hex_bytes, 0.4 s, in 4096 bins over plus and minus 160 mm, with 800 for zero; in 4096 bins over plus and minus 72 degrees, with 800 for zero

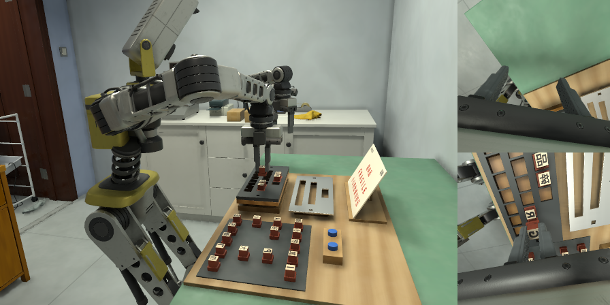R 84 322 954, 0 100 0, 96 0 -27, 16. L 198 295 1337, 0 100 0, 56 0 -83, 80. Base. Camera 448, -1 28 96, 100 5 0

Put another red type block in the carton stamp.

ADB7D1888800800800F1080080080080080080045D800800800
